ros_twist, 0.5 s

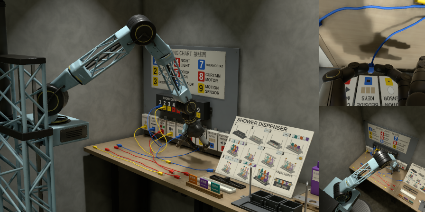R 756 -279 68, 41 2 -91, 1 100 3, 11, tips 0 -20 157, 30 125 157, 0 15 160, -30 125 156. Base. Camera -885 -1632 700, 69 70 -18, 71 -70 0

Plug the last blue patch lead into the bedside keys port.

twist: {linear: {x: 0.040, y: -0.005, z: 0.004}, angular: {x: 0.01, y: 0.00, z: -0.02}}
gripper: {position: 0.000}
thumb: {thumb_x: 0.000, thumb_y: 0.000, thumb_z: 0.000}
index: {index_x: 0.000, index_y: 0.000, index_z: 0.000}
middle: {middle_x: 0.000, middle_y: 0.000, middle_z: 0.000}
ring: {ring_x: 0.000, ring_y: 0.000, ring_z: 0.000}
cmd_vel: {linear: {x: 0.000, y: 0.000}, angular: {z: 0.000}}
